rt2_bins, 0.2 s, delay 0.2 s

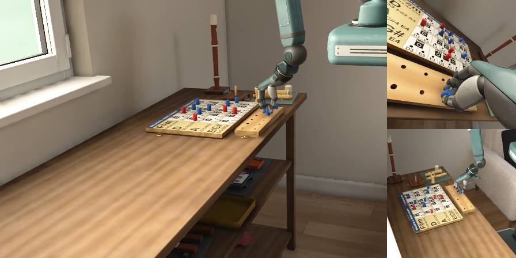R 435 -131 826, 0 0 -100, 93 -37 0, 8, tips 15 35 124, 25 58 126, 6 57 125. Base. Camera -202 1444 1318, 49 -81 -31, -86 -50 -7

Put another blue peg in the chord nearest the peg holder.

0 140 123 145 128 128 128 255 128 129 129 128 128 128 128 128 128 128 128 128
